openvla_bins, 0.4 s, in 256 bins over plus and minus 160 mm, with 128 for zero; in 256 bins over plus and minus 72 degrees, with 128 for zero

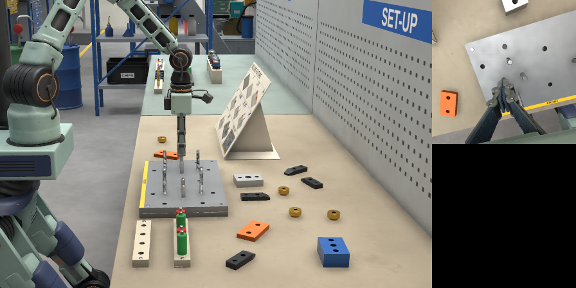R -106 18 1801, -1 96 29, 7 29 -96, 0. Base. Camera 630, 1 -96 -29

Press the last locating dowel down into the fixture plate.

127 139 131 128 128 128 0 128 128 128
